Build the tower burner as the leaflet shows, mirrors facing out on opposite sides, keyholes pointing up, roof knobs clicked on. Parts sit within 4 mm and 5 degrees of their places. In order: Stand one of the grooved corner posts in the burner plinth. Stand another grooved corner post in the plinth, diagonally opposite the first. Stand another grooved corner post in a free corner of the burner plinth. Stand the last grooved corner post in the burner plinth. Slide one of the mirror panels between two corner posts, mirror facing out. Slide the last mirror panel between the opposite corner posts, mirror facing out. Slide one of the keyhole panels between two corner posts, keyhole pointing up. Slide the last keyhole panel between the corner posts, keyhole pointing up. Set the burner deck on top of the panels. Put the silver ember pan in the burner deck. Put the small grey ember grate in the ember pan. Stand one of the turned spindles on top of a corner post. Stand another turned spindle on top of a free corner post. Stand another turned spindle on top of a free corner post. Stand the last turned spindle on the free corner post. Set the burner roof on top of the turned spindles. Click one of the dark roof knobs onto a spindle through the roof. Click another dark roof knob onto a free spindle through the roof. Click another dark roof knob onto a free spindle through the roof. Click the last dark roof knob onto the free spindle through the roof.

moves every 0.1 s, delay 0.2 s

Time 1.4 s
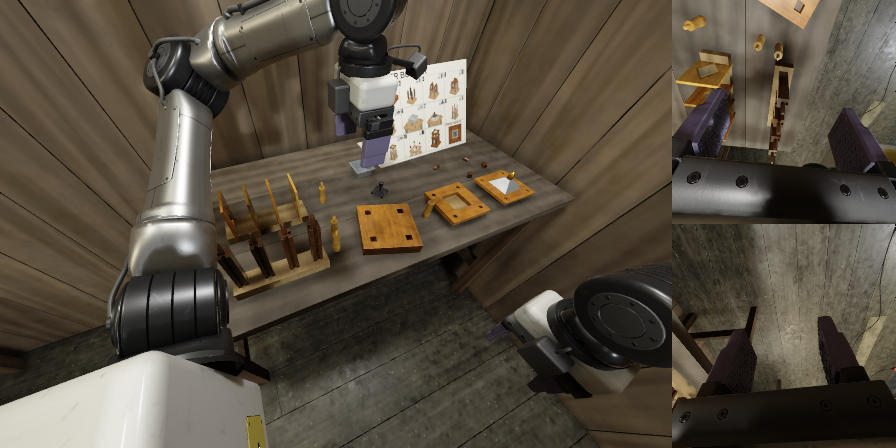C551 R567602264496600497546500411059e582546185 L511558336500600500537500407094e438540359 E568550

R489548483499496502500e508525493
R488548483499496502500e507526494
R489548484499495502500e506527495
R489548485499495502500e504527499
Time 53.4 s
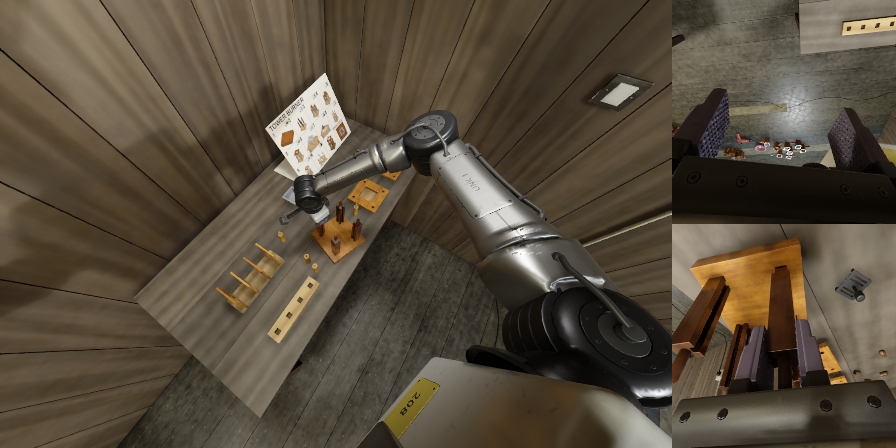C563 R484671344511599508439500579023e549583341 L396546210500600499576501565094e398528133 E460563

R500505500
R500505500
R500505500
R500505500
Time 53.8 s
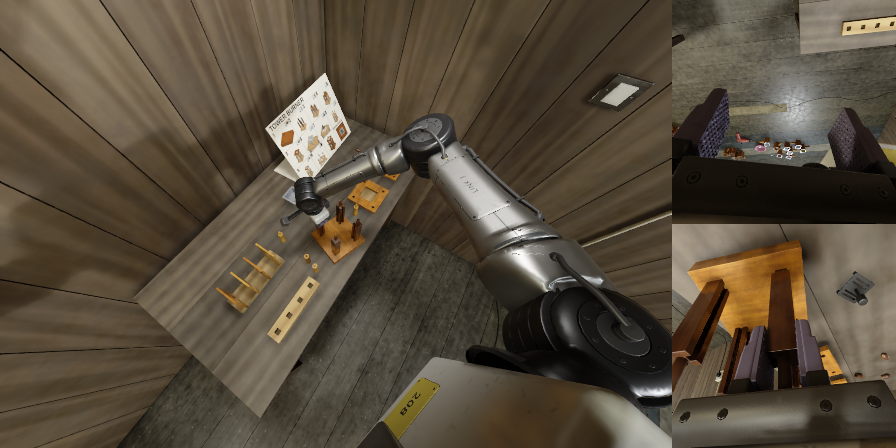C563 R484673344511599508439500579023e549584341 L396546210500600499576501565094e398528133 E460563

R500505500
R500504500
hold
hold
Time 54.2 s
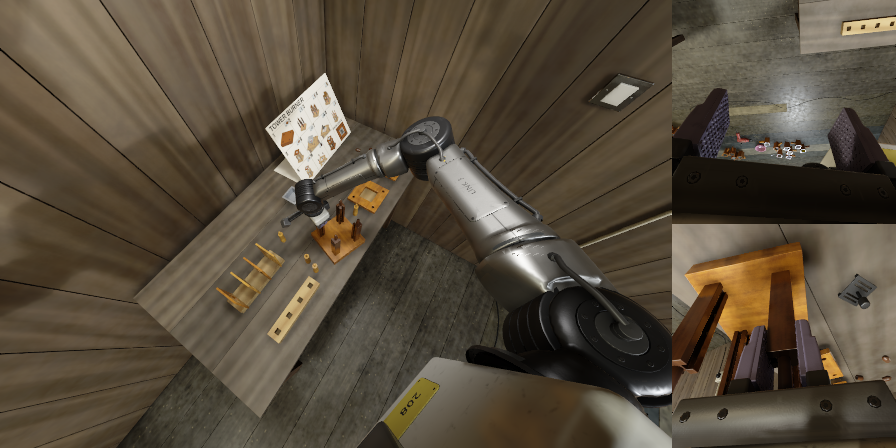C563 R485675344511599508439500579023e548585340 L396546210500600499576501565094e398528133 E460563

hold
R500500500500500500514
hold
hold
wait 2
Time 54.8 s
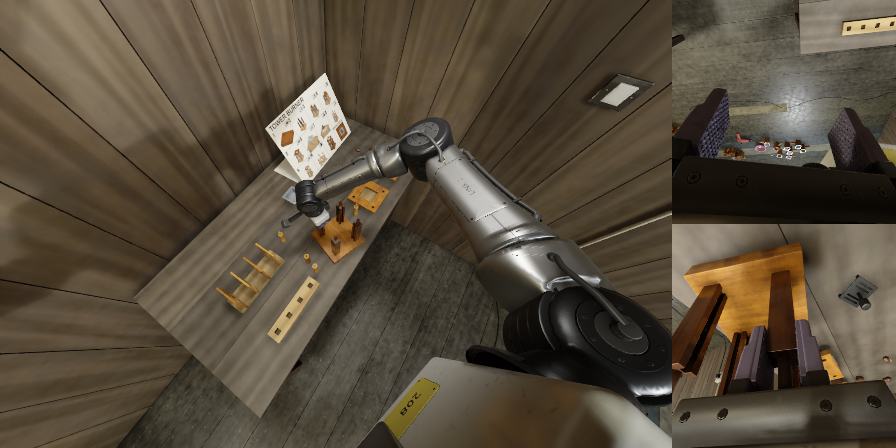C563 R485676344511599508439500579026e548586340 L396546210500600499576501565094e398528133 E460563

hold
hold
hold
R500492500
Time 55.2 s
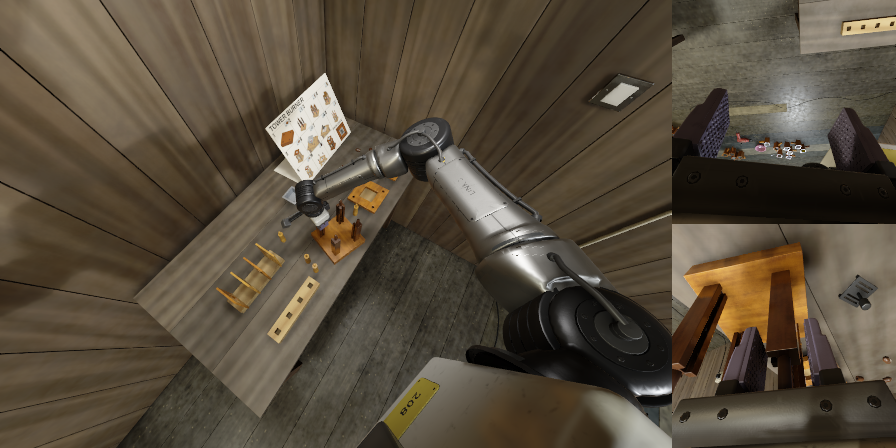C563 R485676344511599508439500579037e548586340 L396546210500600499576501565094e398528133 E460563

R500484500
R500472501
R500465500e507478505
R495468496e501480503
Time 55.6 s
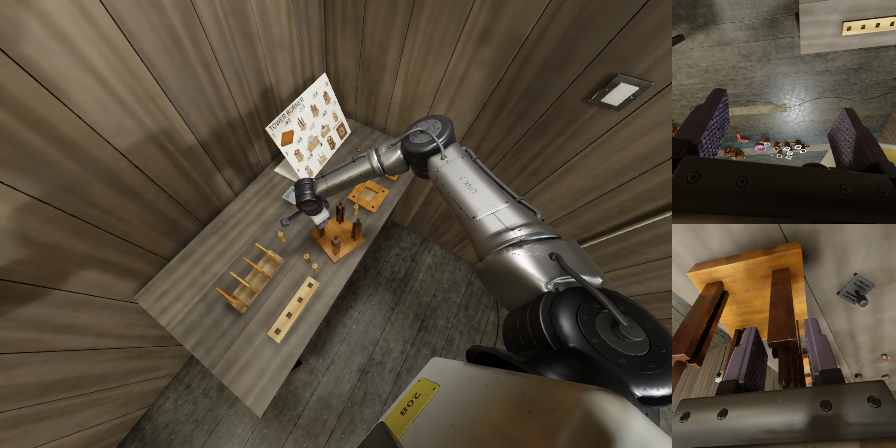C563 R484672344511599508439500579037e549584341 L396546210500600499576501565094e398528133 E460563

R489478491500502500500
R480489483500508500500
R472496477500513499504
R470501474501516499500
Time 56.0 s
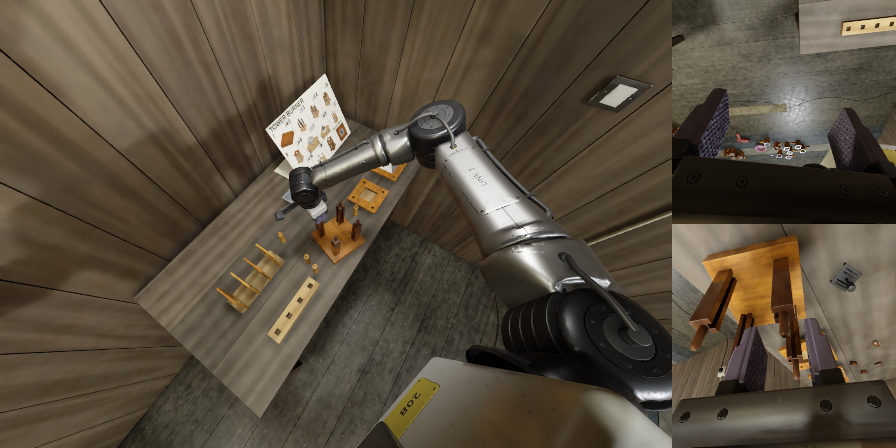C563 R482660342511599508440500580037e550577342 L396547210500600500576500565094e397528133 E460563

R471504475501518499506
R472505476500519499500e467508489
R472505477500519499503e467507488
R472506476500518499500e469508487
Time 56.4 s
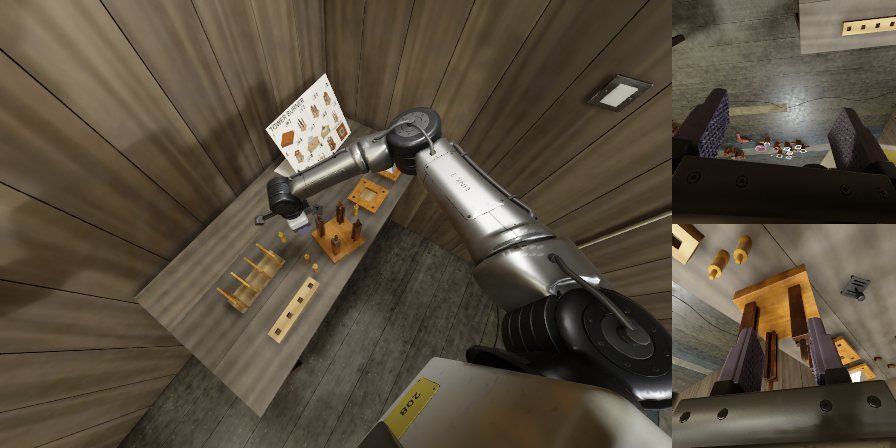C563 R472660333514599507456500590043e538580339 L396547210500600499576501565094e397529133 E460563

R473507476500518499500
R472507476500519499500
R472507476500519499504
R472507476500519499500
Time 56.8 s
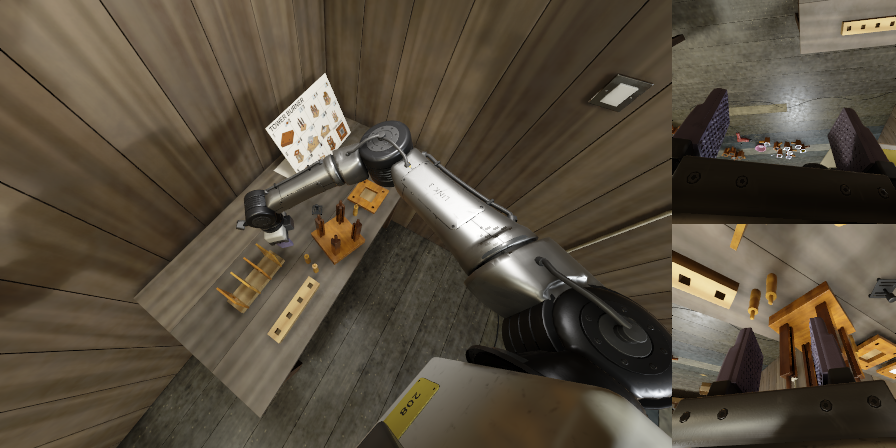C563 R458662322517599502486500599046e524583333 L396546210500600499576501565094e397528133 E460563

R472507477500518499500
R472507477500518499500
R472507476500519499500e474507477
R472507476500519499500
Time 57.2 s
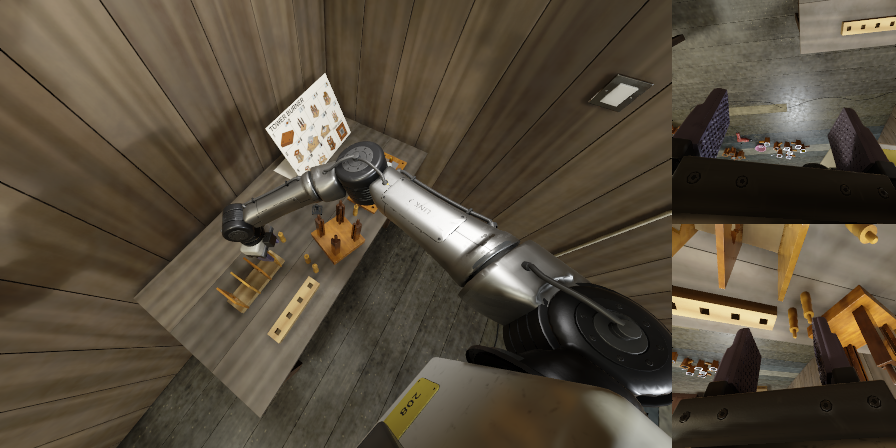C563 R446665311519598497515500599050e512589325 L396546210500600499576501565094e397528133 E460563

R471506476499518499500
R470507474499516499500
R471508474500514499500
R476506480500509500500
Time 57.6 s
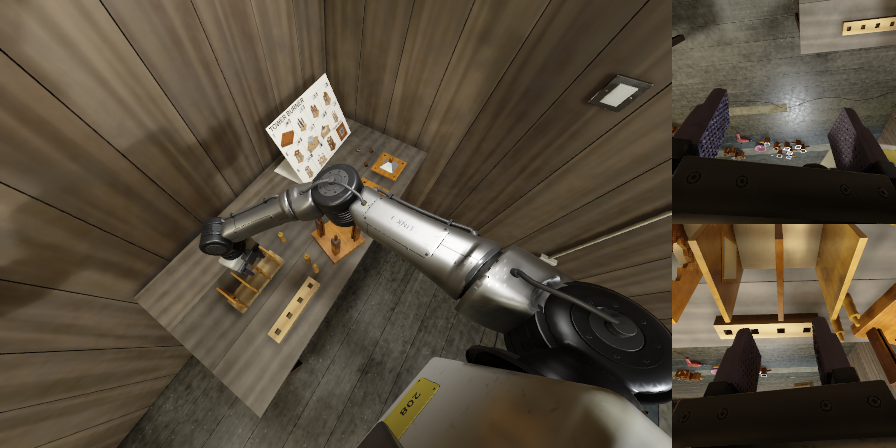C563 R434668301519598491542500591050e501593314 L396547210500600499576501565094e397528133 E460563

R484504487
R493502495
hold
R500500500
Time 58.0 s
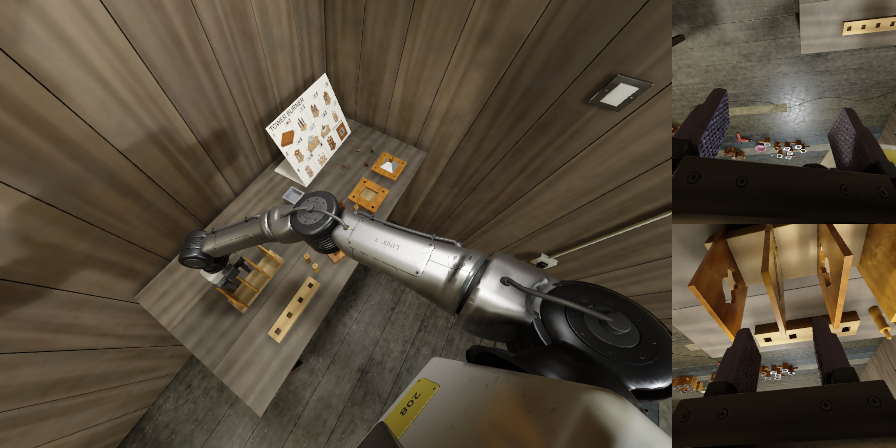C563 R424671292519598488554500584050e492597301 L396547210500600499576501565094e397528133 E460563

hold
R499500500500500500486
R499505501
R499511501500500500474
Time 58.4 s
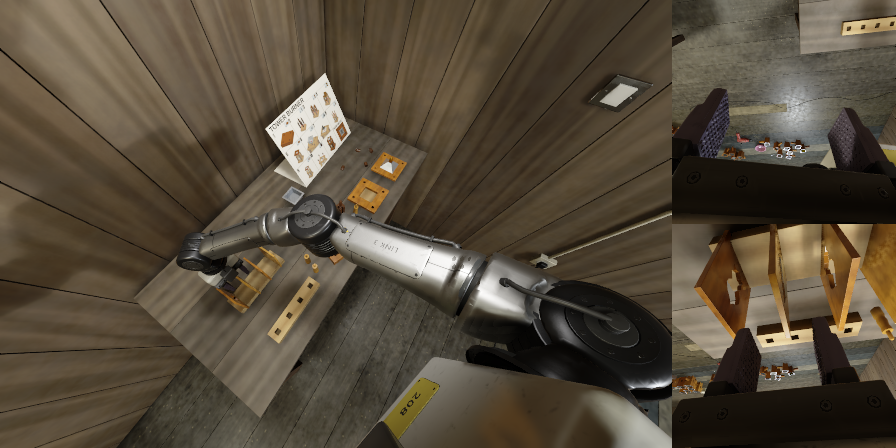C563 R423671292518598488554500584050e491597300 L396547210500600499576501565094e397528133 E460563

R499519501
R499523501
R500520500
R500514500
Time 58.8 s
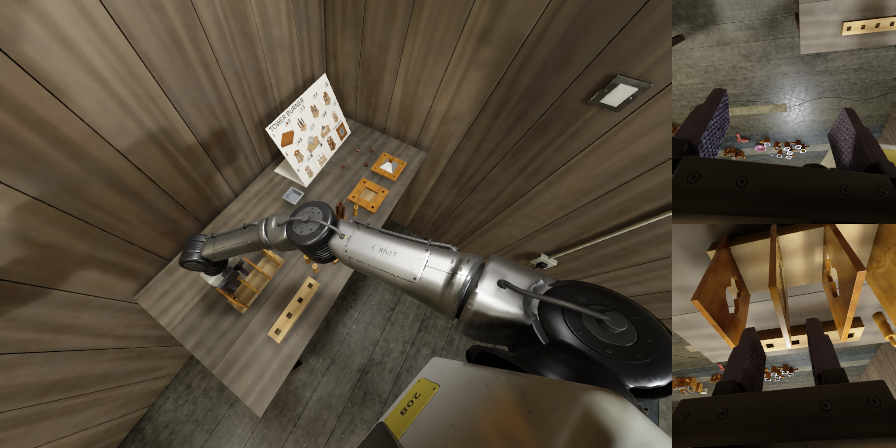C563 R423676292518598488554500584036e490600297 L396547210500600499576500565094e397528133 E460563

hold
R500502500
hold
R500500500500500500476
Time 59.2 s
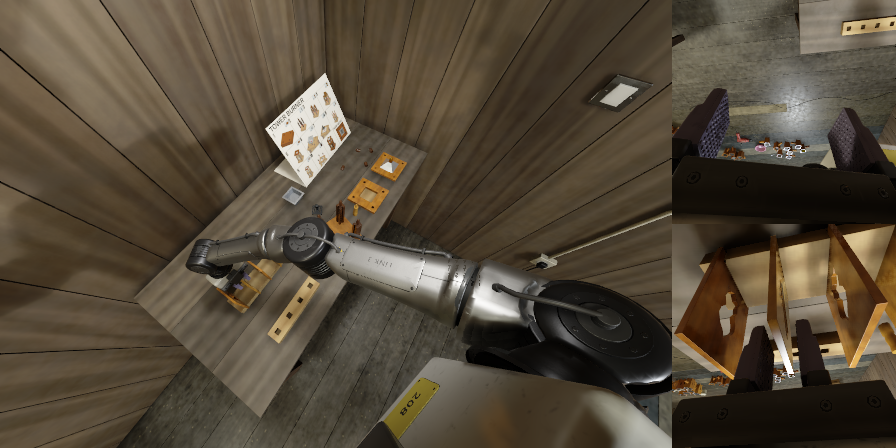C563 R423682292518598488554500584024e488604291 L396547210500600499576501565094e397528133 E460563

R500500500
hold
hold
hold
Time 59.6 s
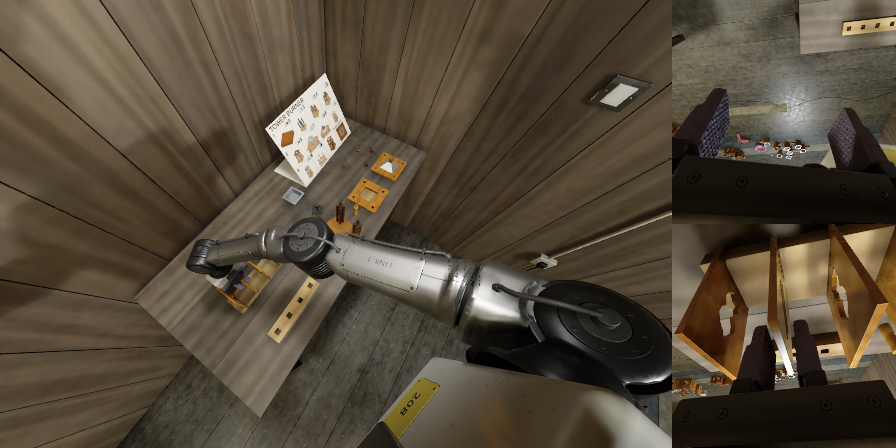C563 R422682292518598488554500584016e488604291 L396547210500600499576501565094e397528133 E460563

hold
hold
hold
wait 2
R499500499
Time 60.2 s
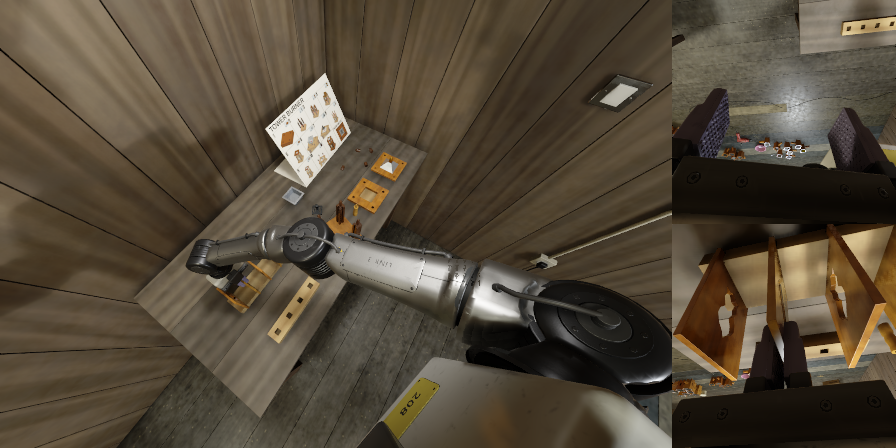C563 R423682292519598488554500584006e488604291 L396547210500600499576500565094e397528133 E460563

hold
hold
R499493499
R499485499
R499473499499501501500e505482524
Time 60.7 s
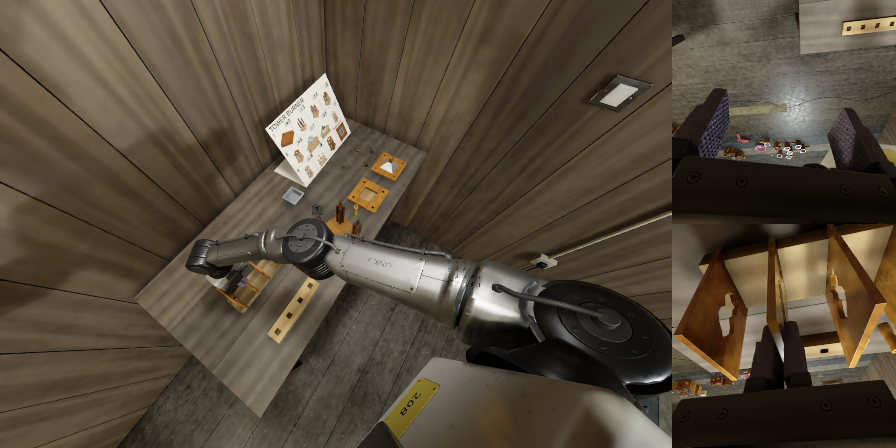C563 R423682292519598488554499584006e488604291 L396547210500600499576500565094e397528133 E460563

R500464499499503501500
R502456500500508500500
R505452500500514500500
R507455501499517500500
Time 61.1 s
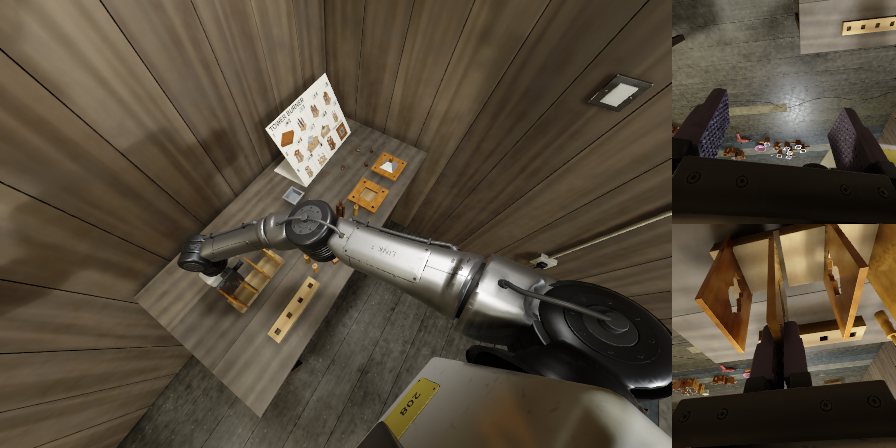C563 R422674292518598488555500583006e490597300 L396547210500600499576500565094e397528133 E460563

R509461503499518499500e515477525
R512466505500519499500e515478524
R515469506500519500500
R520473509499519500500
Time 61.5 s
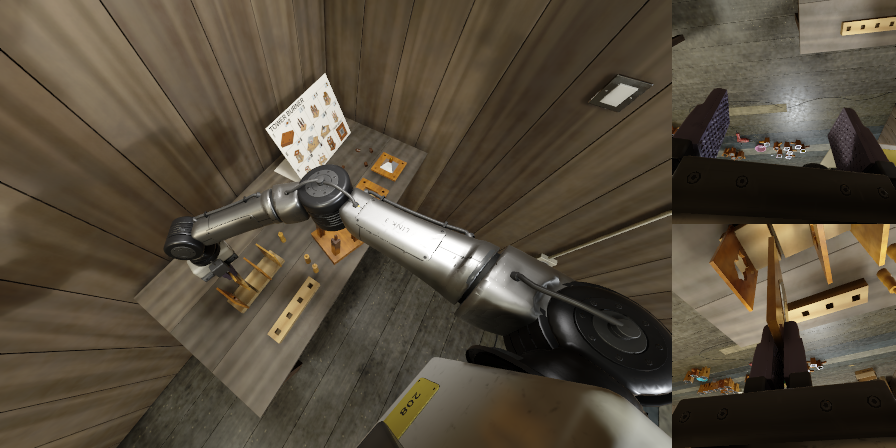C563 R425653292514598484573500568006e496587312 L396546210500600500576500565094e397528133 E460563

R524477511499519500500
R528483513500519500500
R530488514500518499500
R531492515500518499500e535492522
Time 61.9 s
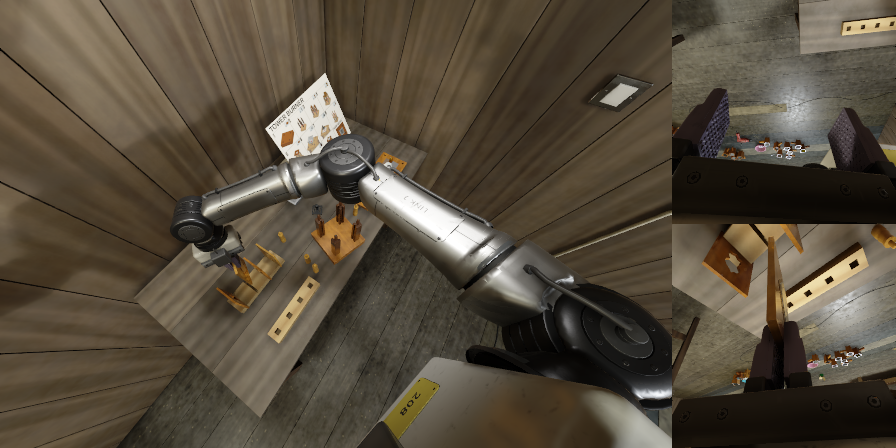C563 R433641296509598481590501544006e507580324 L396547210500600499576500565094e397528133 E460563

R531494515500519500500e537491521
R532495515500519500500
R533495515499519500500
R532494515499518500500
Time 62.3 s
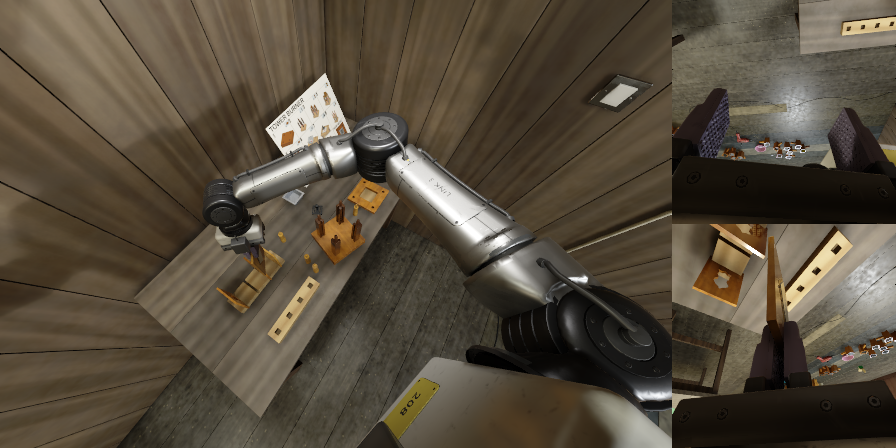C563 R447637302503598479598500518006e522576334 L396547210500600500576500565094e397529133 E460563

R531495516500518499500
R531495516500519499500
R532495516500519500500
R532495516500518500500e540493507
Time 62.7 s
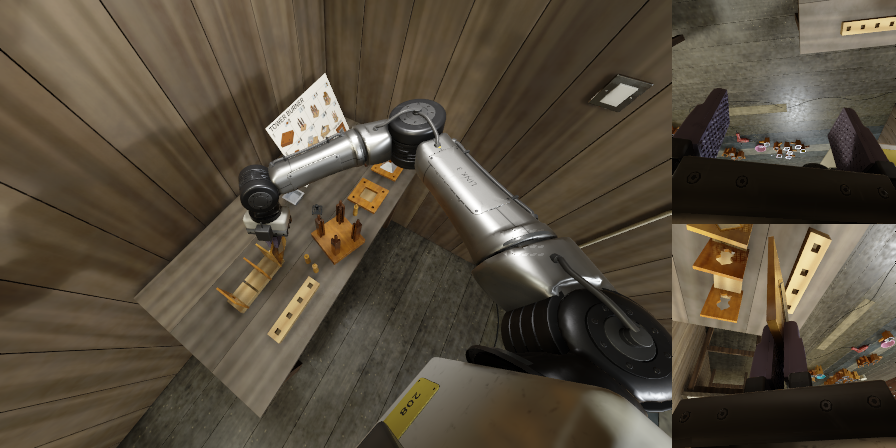C563 R461634309498598479599500490006e539575340 L396546210500600500576500565094e397528133 E460563

R532495515500518500500e540492505
R531495516500519500500
R532495516500519500500
R532495516500518500500
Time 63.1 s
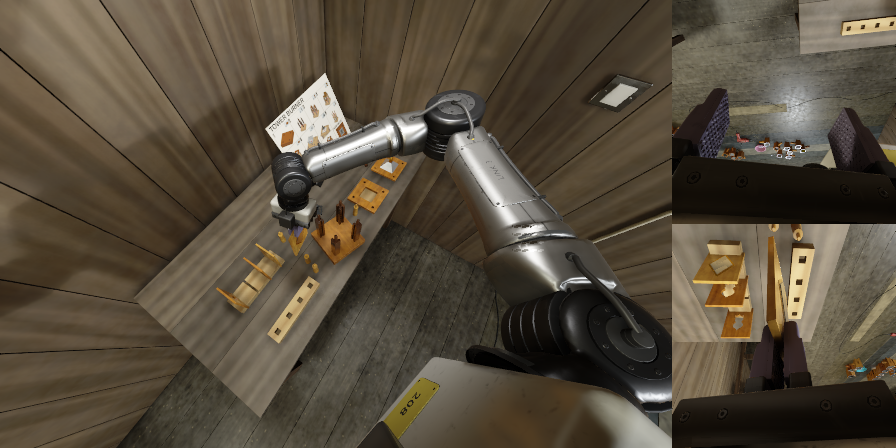C563 R474632315491598480593501462006e557572343 L396547210500600500576500565094e397528133 E460563

R532496516500518500500
R534497516499519499500
R536498517499518499500
R537503518500515500500
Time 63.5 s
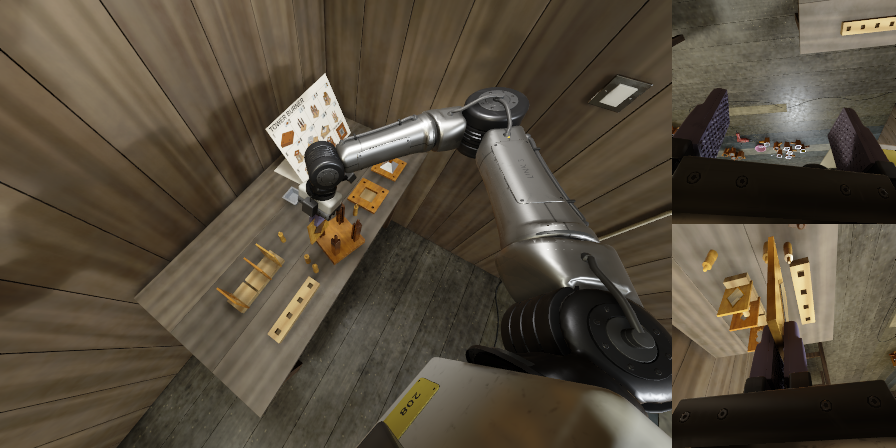C563 R488630322486598484578501438006e574571343 L396547210500600500576500565094e397529133 E460563

R535507516500511500500e536497490
R525511511500506500500
R512511506
R504508502
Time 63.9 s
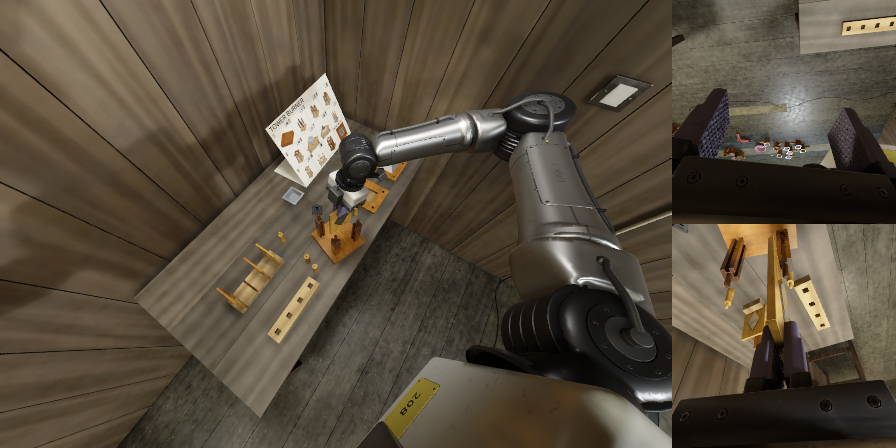C563 R504631330483598486562500422006e592571339 L396547210500600499576500565094e397529133 E460563

hold
hold
hold
hold
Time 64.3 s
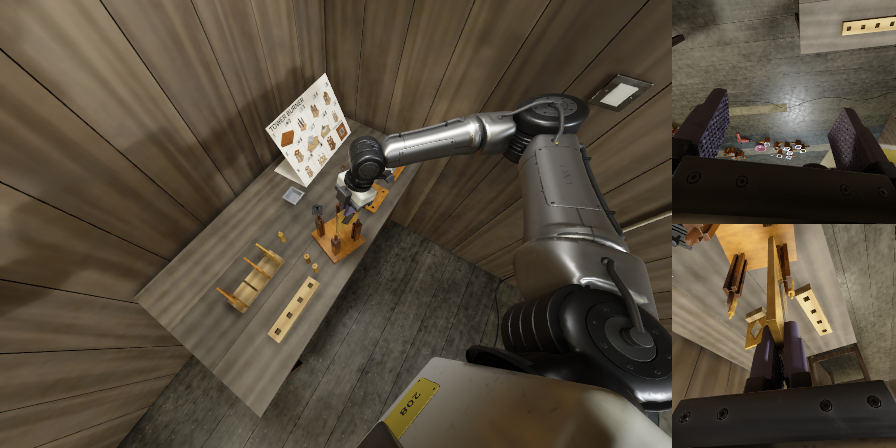C563 R507634331483598487561500421006e595571338 L396546210500600499576500565094e397528133 E460563

hold
R500501500
R501503500499500499500
R502505501
R501505501
R500505500
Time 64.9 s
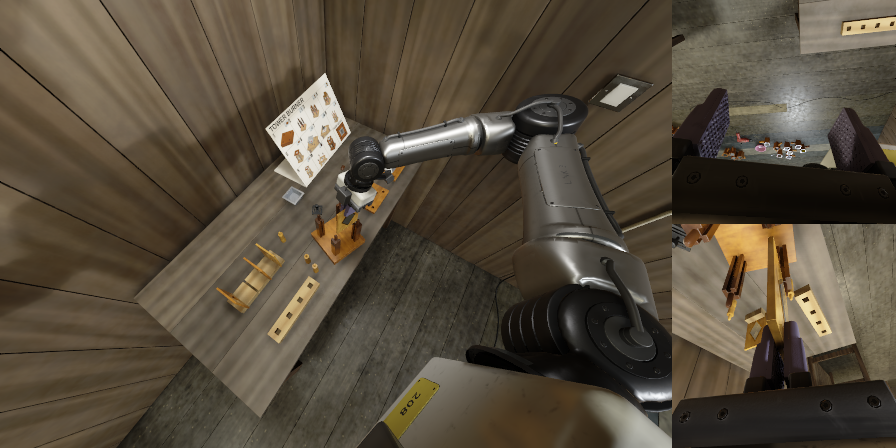C563 R507635331483598486561499421006e595571338 L396546210500600499576501565094e397528133 E460563

R500505500
R500506500
R500505500
R500505500
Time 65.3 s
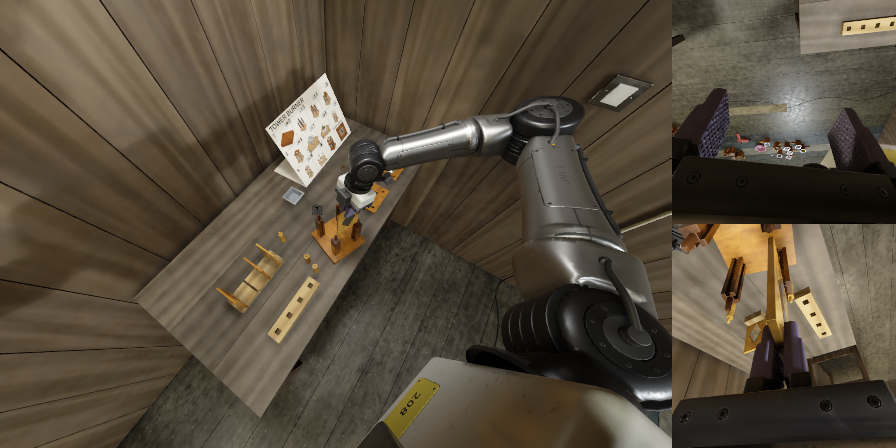C563 R508638331483598486561499421006e594572338 L396546210500600499576501565094e397528133 E460563

R500505500
R500505500
R500505500
R500505500
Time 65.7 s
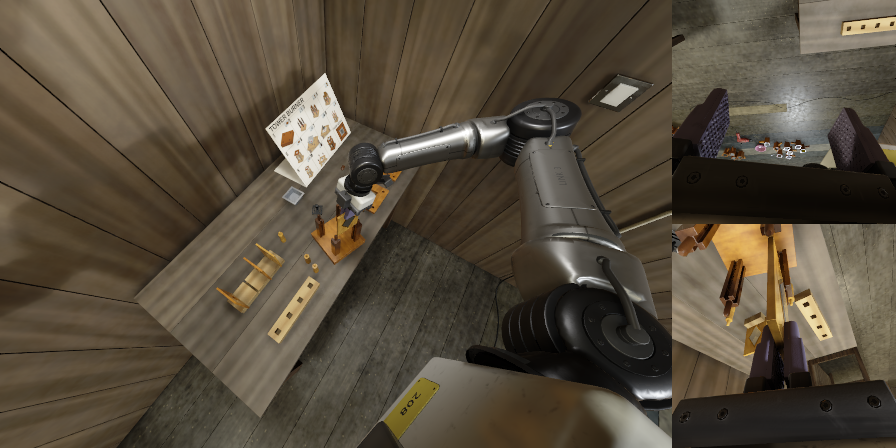C563 R507640331483598486561499421006e594573338 L396546210500600499576501565094e397528133 E460563

R500505500
R500505500
R500506500
R500506500
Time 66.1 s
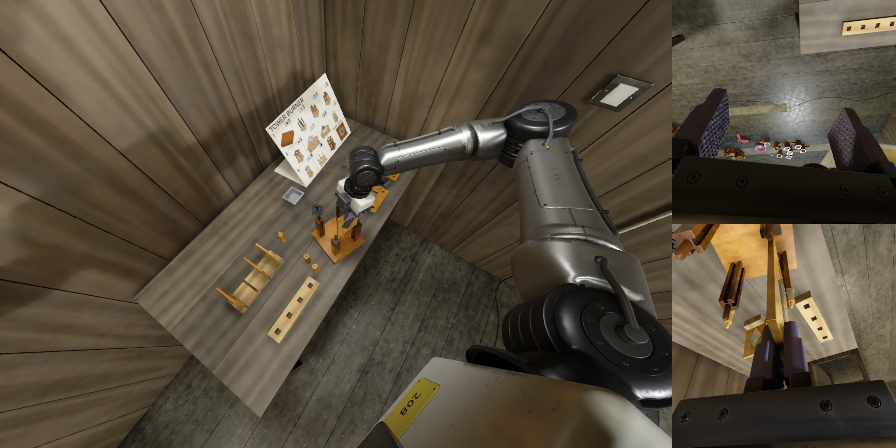C563 R507642331483598486561499421006e594574338 L396546210500600499576501565094e397528133 E460563

R500505500
R500505500
R500505500
R500505500
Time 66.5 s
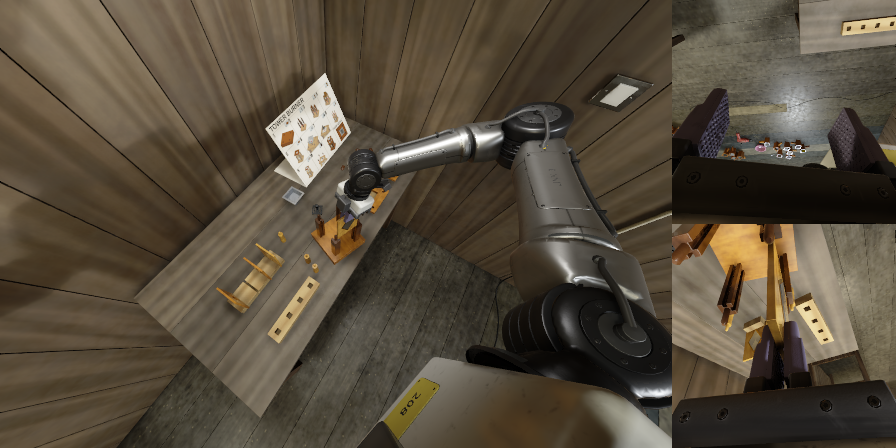C563 R507645331483598486561499421006e593575338 L396546210500600499576501565094e397528133 E460563

R500505500
R500504500
hold
hold
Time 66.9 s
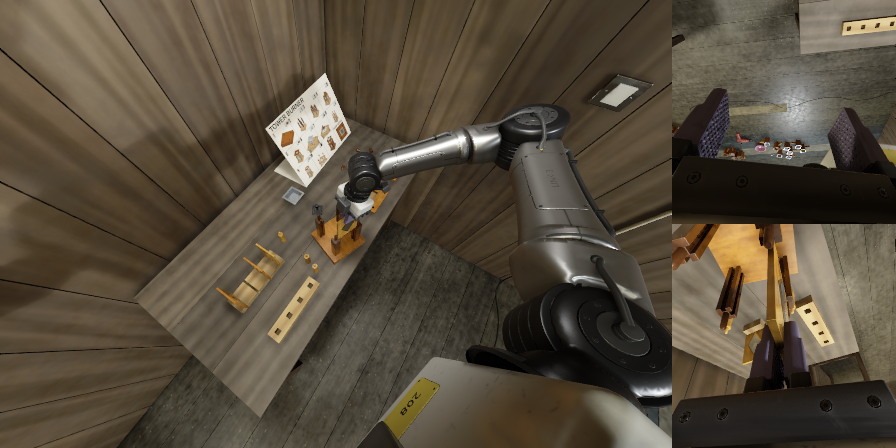C563 R507647331483598486561499421006e593576338 L396546210500600499576501565094e397528133 E460563

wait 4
R501499501
hold
hold
hold
R500506500
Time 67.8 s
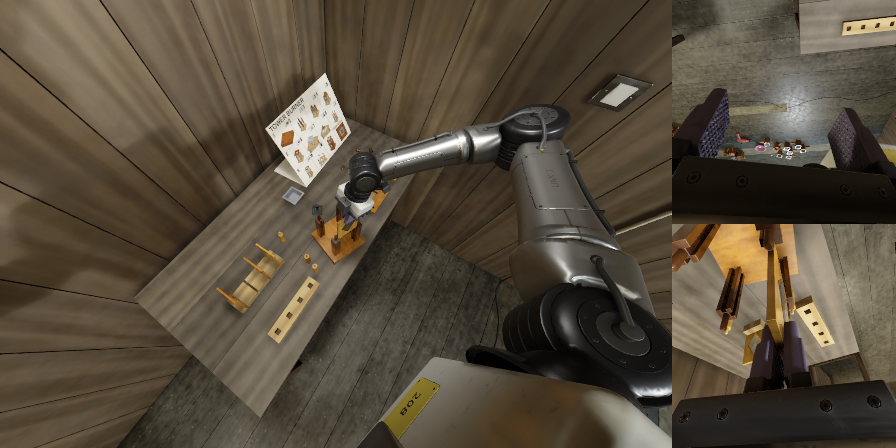C563 R508647331483598486561499421006e593576338 L396546210500600499576500565094e397528133 E460563

R500512500
R500521500
R500527500
R500530500e491510501
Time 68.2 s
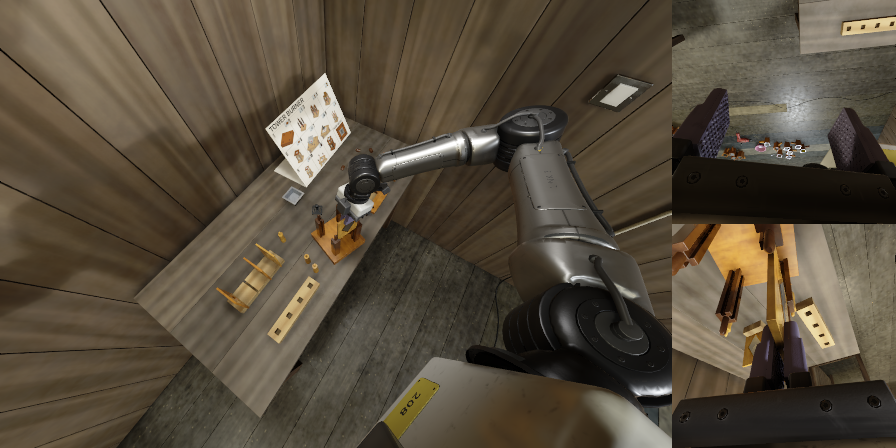C563 R508649332483598486561499421006e592577338 L396547210500600499576500565094e397528133 E460563

R500531500
R500531500
R500531500
R500526500
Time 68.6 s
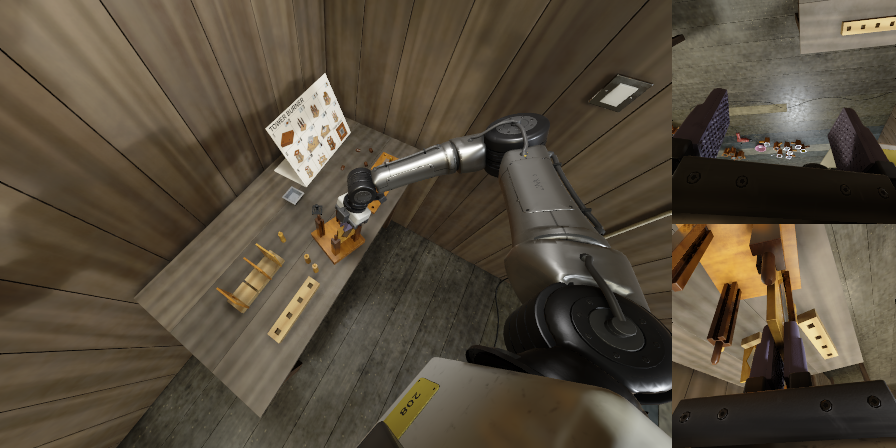C563 R508662332483598486561499421006e589582338 L396546210500600499576501565094e397528133 E460563

R500519500
R500512500
R500507500
R500503500
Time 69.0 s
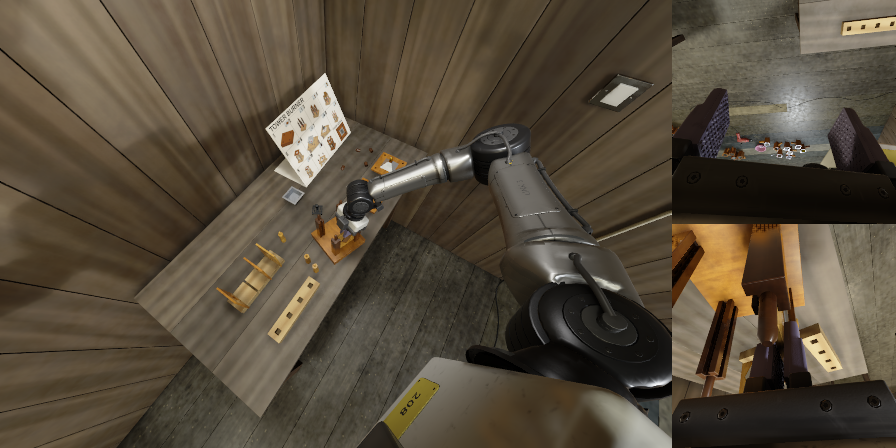C563 R508673331483598486561499421006e586587338 L396546210500600499576501565094e397528133 E460563

hold
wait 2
R500500501500500500514
hold
hold
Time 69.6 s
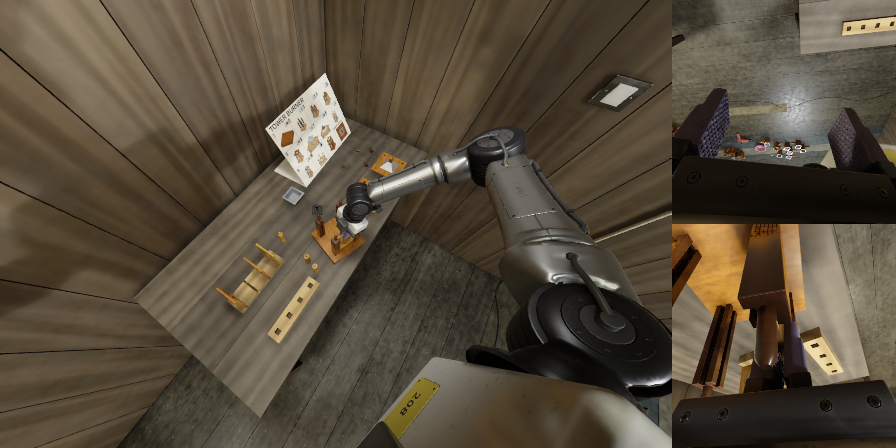C563 R508675331483598486561499421006e586589338 L396546210500600499576501565094e397528133 E460563

R500499500
hold
hold
hold
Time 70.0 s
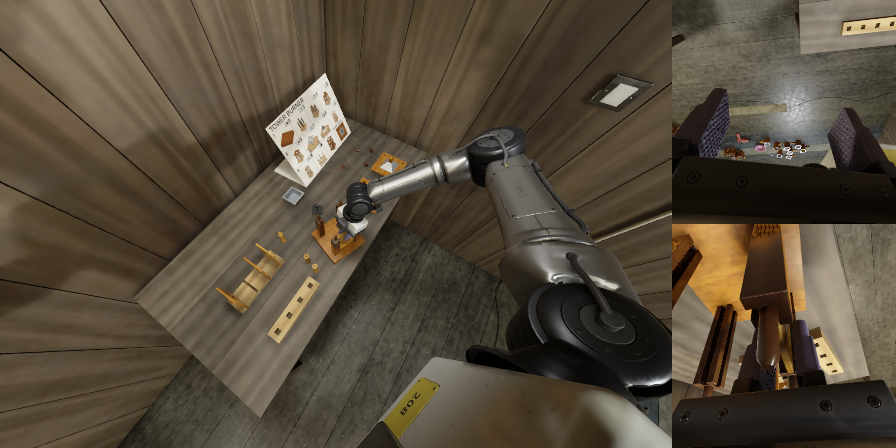C563 R508675332483598486561499421020e586588338 L396547210500600499576501565094e397528133 E460563

hold
R500493500
R500484500
R500472500e507484502
R499465499
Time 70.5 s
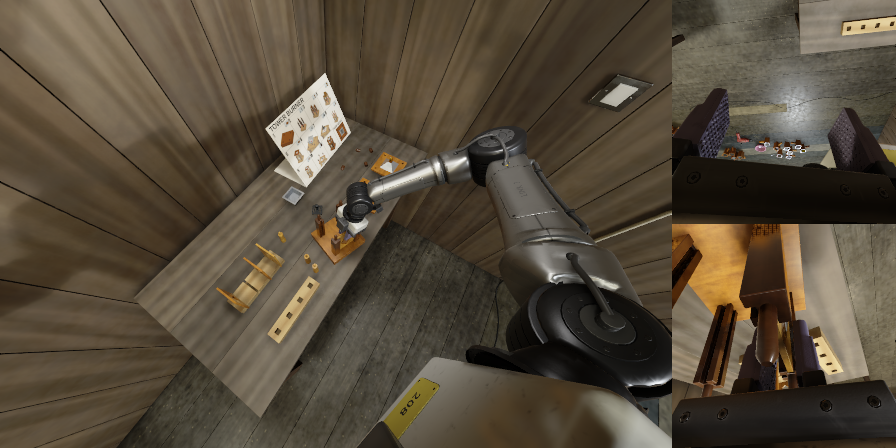C563 R508674331483598486561499421020e586588338 L396546210500600499576501565094e397528133 E460563

R493469499499498500500
R485479497499495500503
R477488494500490500500
R474494494500485500507
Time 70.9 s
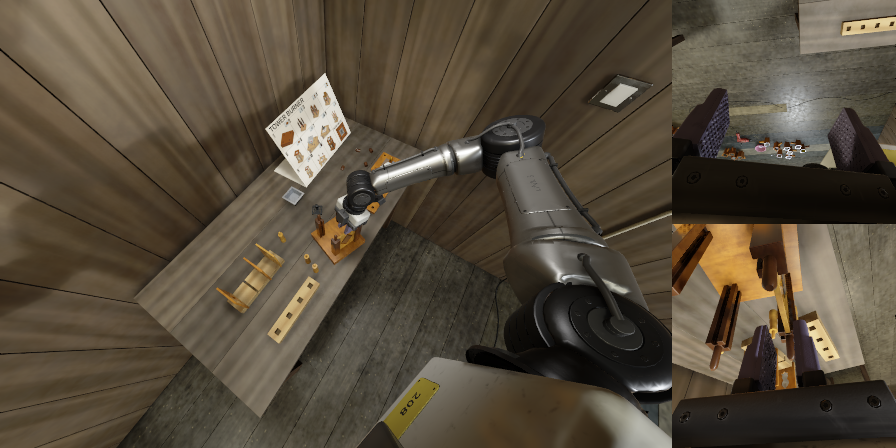C563 R507661331483598485562499421020e588582339 L396547210500600499576500565094e397528133 E460563

R475498495500482500500
R477500495500481500504
R479501495500481500500
R478501495500481500504e471499503
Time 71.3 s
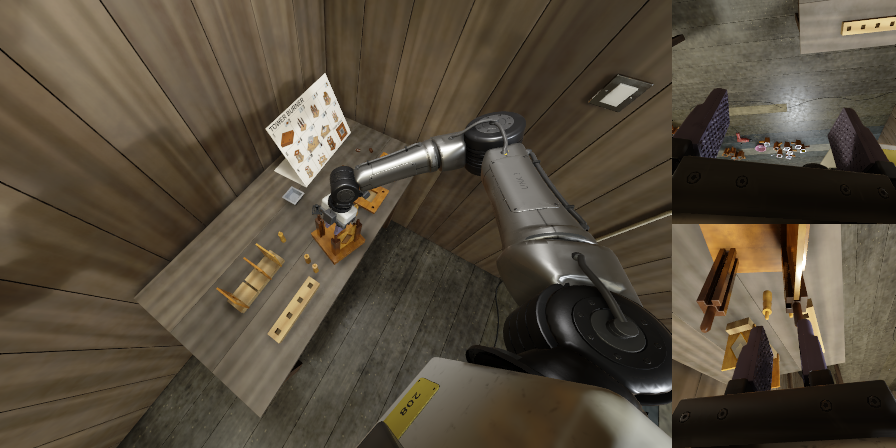C563 R496658329487597482576499435027e578582341 L396547210500600499576501565094e397528133 E460563

R478502495500481500500
R478502495500481501504
R479502495500481501500
R479502496501481500504
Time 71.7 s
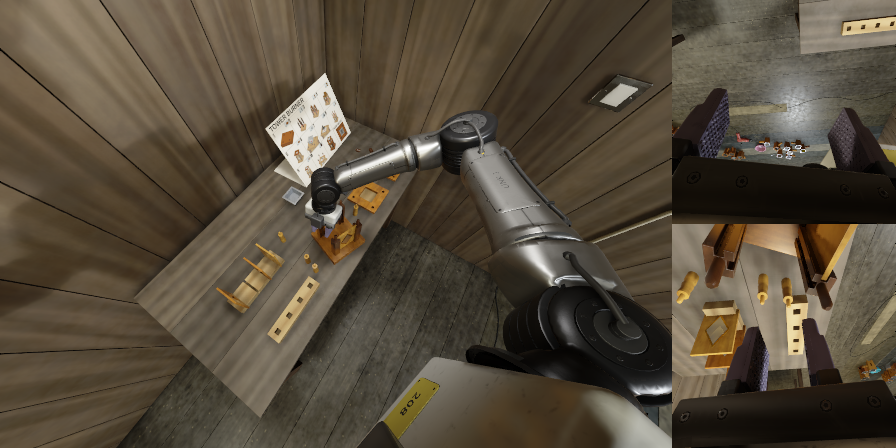C563 R487658327493598479592498460035e566583342 L396547210500600499576501565094e397528133 E460563

R478503496501481500500
R478503495500481500504
R479503495500481500500
R479503496500481500504
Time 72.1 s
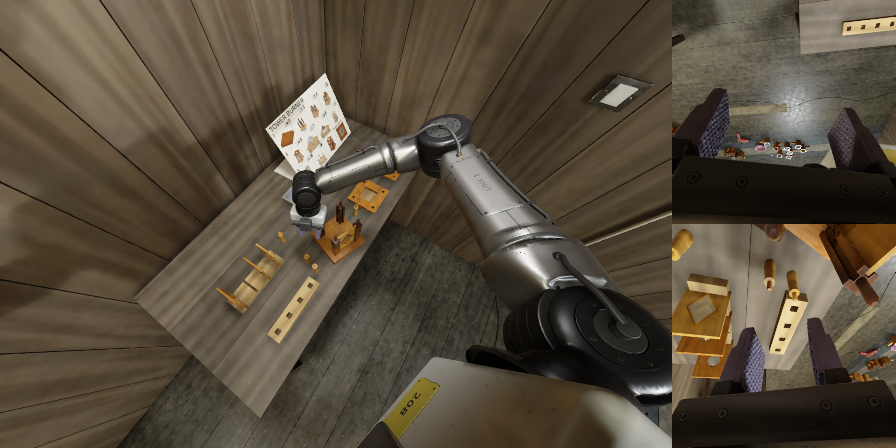C563 R479659325497598478599499484043e554585341 L396547210500600499576501565094e397528133 E460563

R479503496500481501500
R479503495500481501500e472499494
R478503495500481500500e471500492
R478503496500481500500e471504490
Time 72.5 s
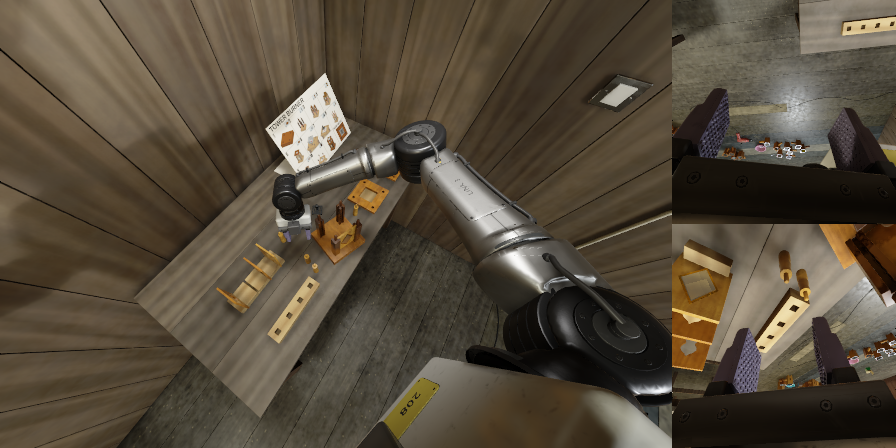C563 R469661323504598478599499516051e543587339 L396547210500600499576501565094e397528133 E460563

R479504496500482500500e475503490
R479504496500482500500
R479504496500481500500
R478504496500481501500
